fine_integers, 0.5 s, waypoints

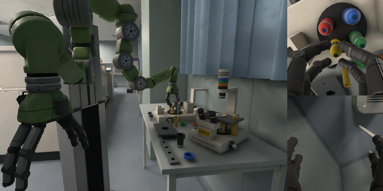R 232 -446 1007, 0 0 -100, 0 100 0, 126, tips 18 -74 147, 18 74 147, -18 74 147, -18 -74 147. L 303 487 921, 0 0 -100, 100 8 0, 12, tips 18 14 147, 18 -14 146, -18 -14 146, -18 14 146. Base. Camera 530 -648 1195, -38 91 -17, 93 38 -2
23205,-44574,100673,-2,-31401,-3,12610,1842,-7383,14668,1842,7365,14673,-1842,7365,14673,-1842,-7365,14673,30286,48673,92112,21284,23082,26,1230,1799,1402,14699,1842,-1428,14627,-1842,-1403,14639,-1842,1447,14641,0,0,0

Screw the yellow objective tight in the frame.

23183,-44647,100647,-2,-31405,-16,12610,1842,-7381,14668,1842,7362,14674,-1842,7362,14674,-1842,-7362,14674,30277,48619,92077,5120,30990,37,1266,1885,1380,14622,1842,-1456,14632,-1842,-1456,14630,-1842,1481,14649,22,-43,-6
